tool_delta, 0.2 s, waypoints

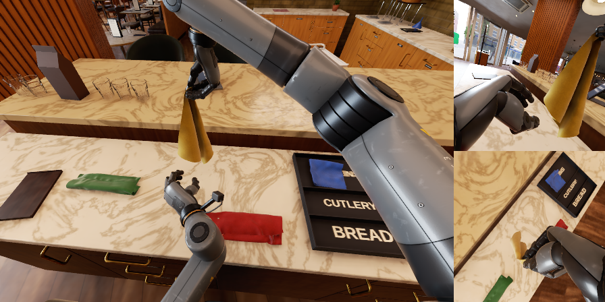R -102 250 489, -70 71 8, 71 70 -8, 0, tips 16 42 124, 24 50 125, 6 47 124, -13 48 121. L -127 476 341, 7 47 88, 94 26 -22, 30, tips 17 -24 124, 26 -70 125, 6 -70 125, -15 -70 121. Base. Head 6 46. Camera 644, 0 72 70, 100 0 0

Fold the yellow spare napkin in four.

R500500500500500500501t505531485i498481491m500492496r500500500 L500500500500500500499t500500500i500501500r500500500 B500500500
